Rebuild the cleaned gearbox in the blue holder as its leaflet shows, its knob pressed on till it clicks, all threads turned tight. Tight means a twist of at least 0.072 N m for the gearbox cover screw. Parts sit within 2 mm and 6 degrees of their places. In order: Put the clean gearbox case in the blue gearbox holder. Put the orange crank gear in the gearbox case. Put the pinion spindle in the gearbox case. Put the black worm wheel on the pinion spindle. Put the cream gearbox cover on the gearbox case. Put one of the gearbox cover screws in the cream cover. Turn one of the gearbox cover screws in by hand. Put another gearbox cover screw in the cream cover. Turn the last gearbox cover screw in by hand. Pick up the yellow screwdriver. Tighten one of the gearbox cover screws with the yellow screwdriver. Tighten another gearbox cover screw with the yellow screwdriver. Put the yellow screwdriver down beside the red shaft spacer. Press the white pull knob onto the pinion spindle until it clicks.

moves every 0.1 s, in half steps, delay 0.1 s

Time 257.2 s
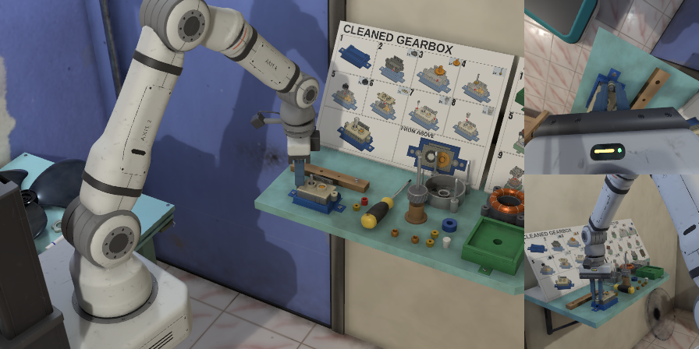C536 R504769618499600500492500600014e453648573

R500500500501430498500
R498500499500472500500
hold
R500498500500500500487
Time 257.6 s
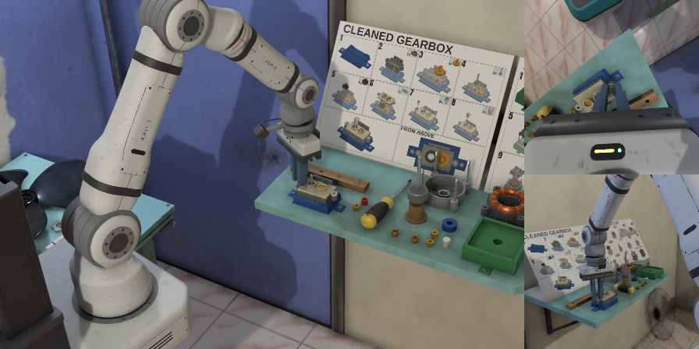C536 R504769618500600500451500587014e453648573

hold
R500500500
hold
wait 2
R500500500500548500500
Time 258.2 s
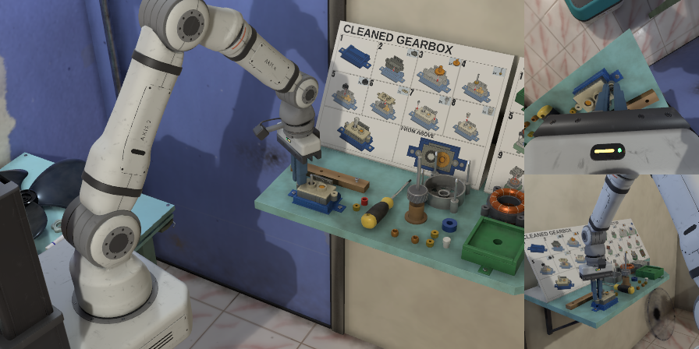C536 R504769618500600500452500588008e453648573

R500500500500594500500
R500500500500614500500
R500500500500616500500
R500500500498616499500
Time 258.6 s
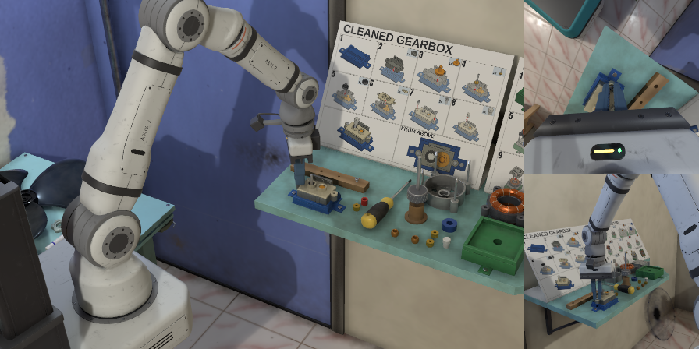C536 R504769618500600500502500600008e453648573

R500500500498616499500
R500500500500616500500
R500500500500618500500
R500500500499618502500
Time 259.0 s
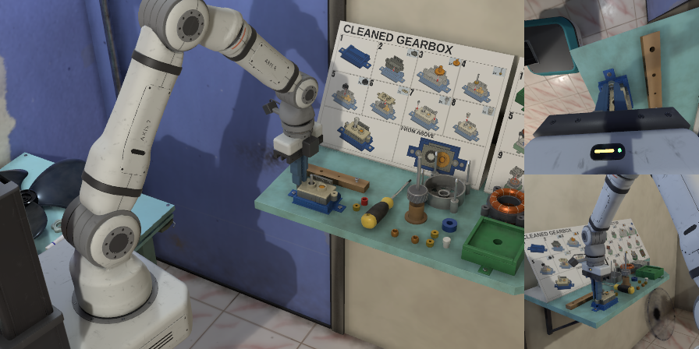C536 R504769618500600500575500566008e453648573

R500500500499616502500
R500500500500616500500
R500500500498616499500
R500500500498618499500
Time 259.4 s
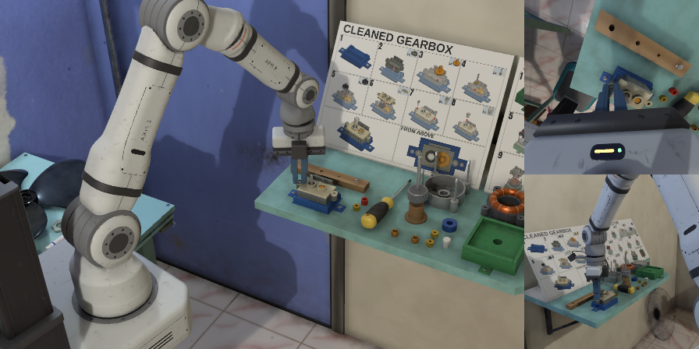C536 R504769618500600500598500478008e453648573

R500500500500618500500
R500500500500616500500
R500500500500616500500
R500500500500616500500
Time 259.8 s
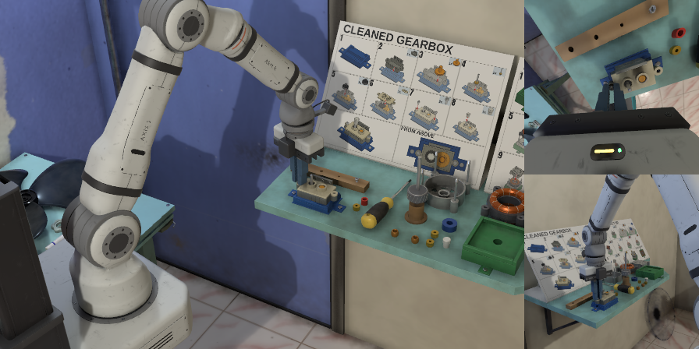C536 R504769618500600500558500419008e453648573

R500500500500618500500
R500500500498618499500
R500500500498616499500
R500500500500616500500
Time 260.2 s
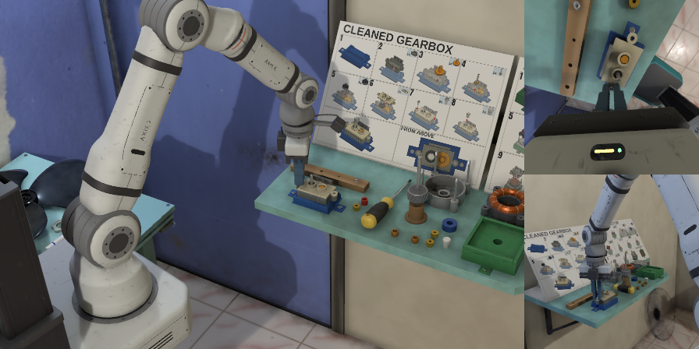C536 R504769618500600500478500402008e453648573

R500500500500616500500
R500500500500618500500
R500500500500618500500
R500500500500616500500
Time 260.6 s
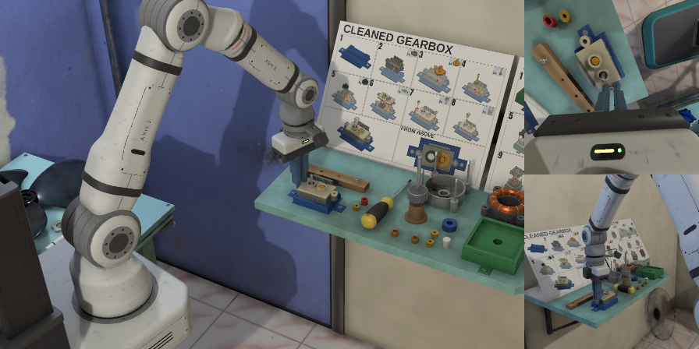C536 R504769618500600500413500450008e453648573

R500500500498616499500
R500500500497616501500
R500500500500610500510
R500500500500572500506
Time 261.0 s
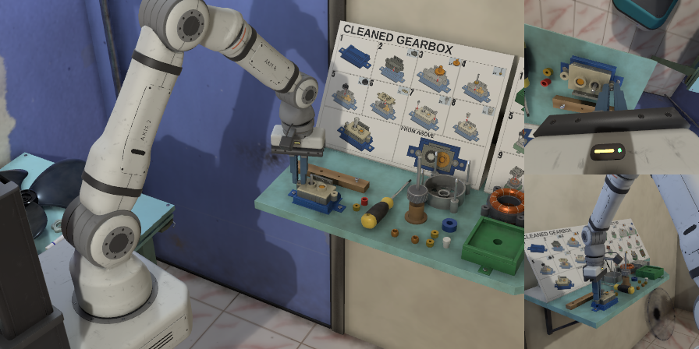C536 R504769618500600500405500530008e453648573

hold
hold
hold
hold
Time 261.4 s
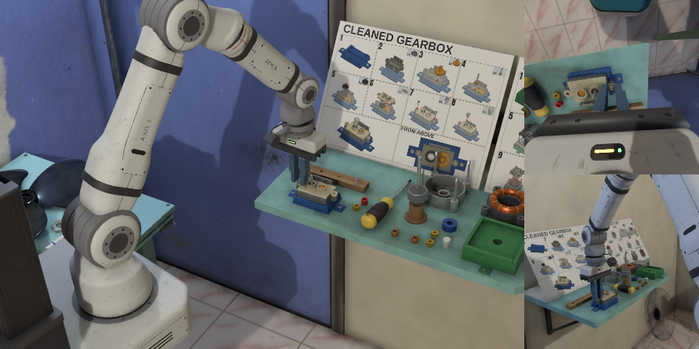C536 R504769618500600500419500559014e453648573

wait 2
R502488501500496500500
R506476506500484500509
R514472515500456500500
R525478526500428500500
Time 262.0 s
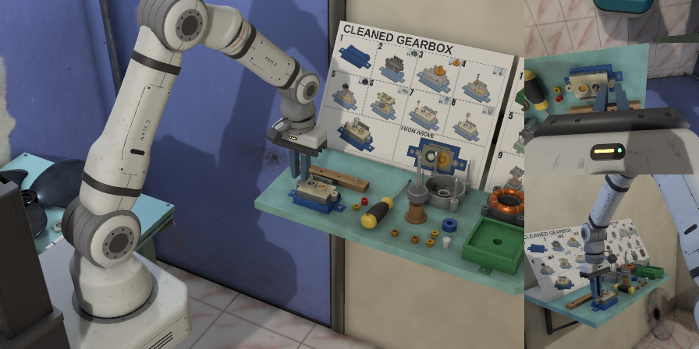C536 R505766619500600500414500552014e452647572

R531486530502408501500
R536488530502400501500
R538492526502398501500
R537496524500396500500
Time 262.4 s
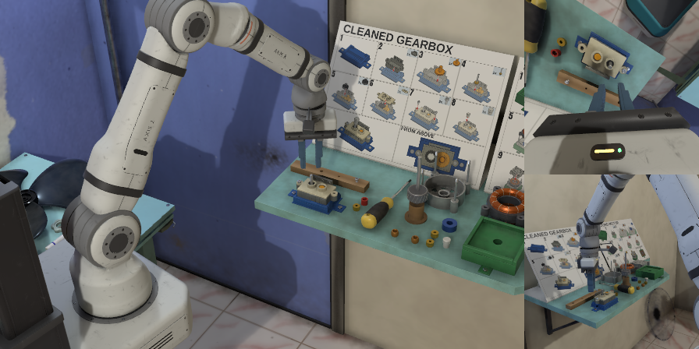C536 R512763625500600500401500489023e455650575

R538498517501396498500
R539498513501396498500
R540500507502398501500
R543504502502398501500
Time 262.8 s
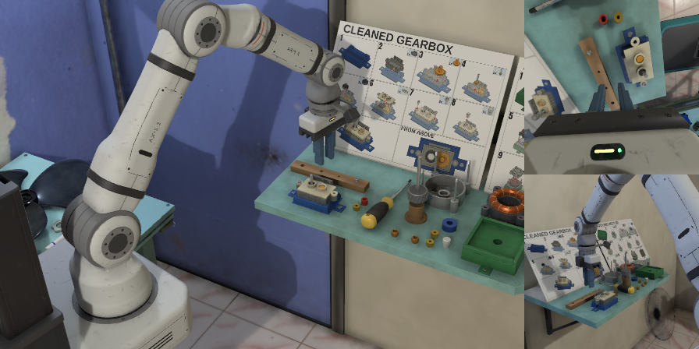C536 R521762629500600500441500419023e461655578

R542504494500396500500
R543506490501396498500
R542510487500398500500
R544516484500402500500
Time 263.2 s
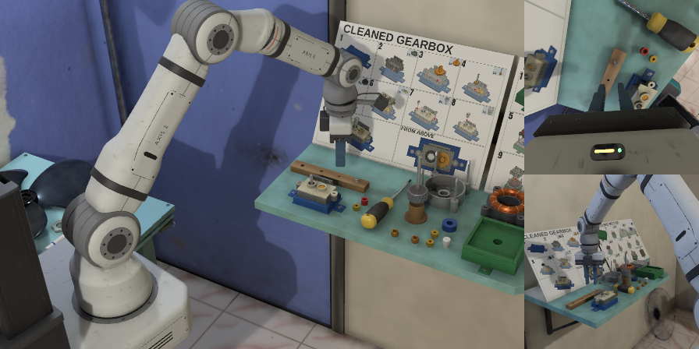C536 R528763627500600500502500400023e465657578

R538520482500414500500
R529524486502430501500
R518524492500454500500
R509524496501478498500
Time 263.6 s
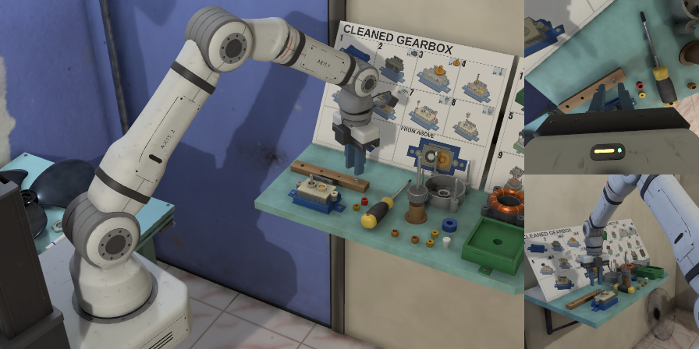C536 R536768624499600500558500418023e471662579

R503514499
R501506498500498500500
hold
hold
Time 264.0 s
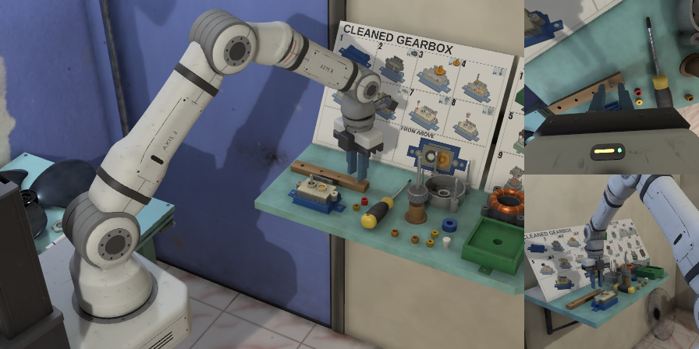C536 R537770624500600500560500420023e472663579

hold
R498506499
R498512499
R498514499
R500510500
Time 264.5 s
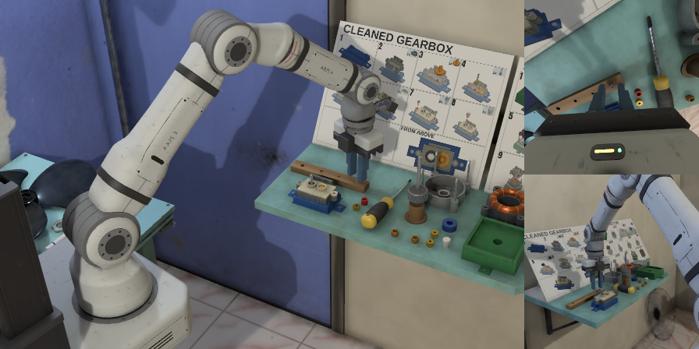C536 R536772624500600500560500420023e472664579

R500506500
hold
hold
R498500499500500500478
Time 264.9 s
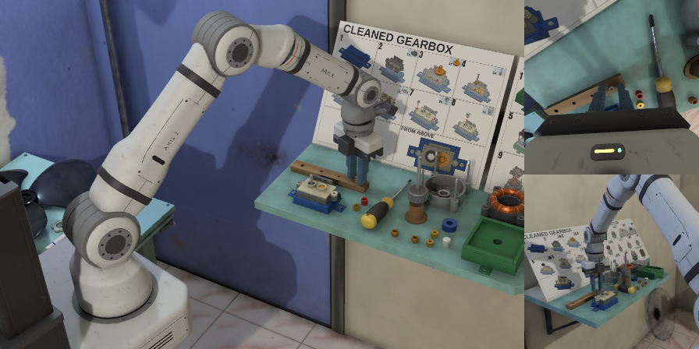C536 R536773624500600500560500420023e473664579

hold
R500498500
hold
hold
hold
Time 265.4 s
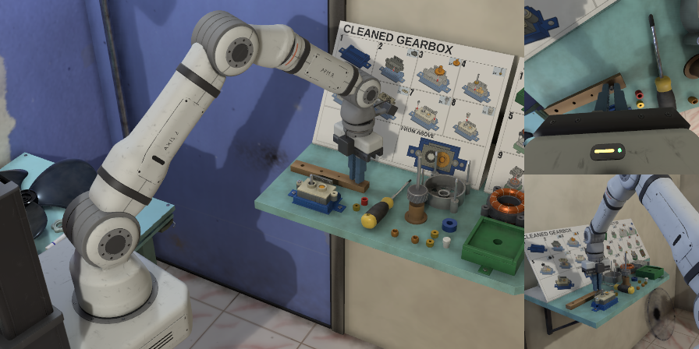C536 R536773624500600500560500420008e473664579

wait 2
R501486498
R499472497500492500500
R493466492501462498500
R487470486500432500500
